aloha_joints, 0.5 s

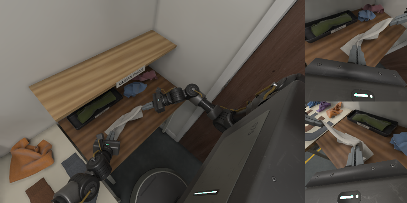R joints 1 18 2 98 -61 -23 21, 496 -188 142, 54 65 -54, 77 -64 0, 2. L joints 55 33 -115 102 18 -28 62, 496 46 143, 54 -65 -54, -77 -64 0, 2. Torso joints 911. Camera 224 172 868, 30 -49 -82, -73 -67 13
[0.967, 0.568, -2.002, 1.774, 0.310, -0.483, 1.088, 0.02, 0.026, 0.316, 0.039, 1.716, -1.069, -0.404, 0.362, 0.02, 0.911]

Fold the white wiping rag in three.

[0.928, 0.543, -2.056, 1.777, 0.282, -0.535, 1.075, 0.00, -0.053, 0.327, 0.006, 1.730, -1.061, -0.470, 0.316, 0.00, 0.910]
